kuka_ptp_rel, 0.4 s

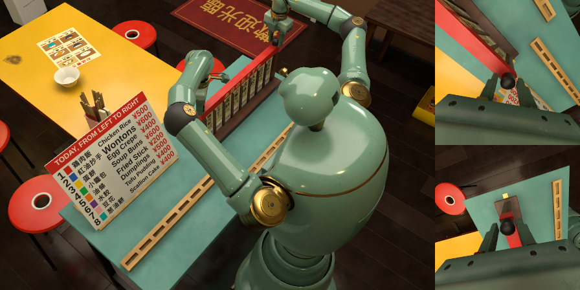R joints 116 68 -101 79 -125 118 -114, 502 -494 1035, 0 -1 -100, -100 8 0, 40. L joints 124 1 -114 75 148 -91 123, 510 -23 1038, 1 0 -100, -52 85 0, 40. Torso joints 297. Base. Camera -135 704 2119, 37 -47 -80, -78 -62 1

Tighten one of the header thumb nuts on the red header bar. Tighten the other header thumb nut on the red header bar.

R: PTP_REL {A1 1.12, A2 -0.06, A3 -1.44, A4 0.07, A5 0.82, A6 -0.65, A7 -15.79}
L: PTP_REL {A1 1.66, A2 -0.49, A3 -2.63, A4 0.11, A5 2.05, A6 2.51, A7 15.52}
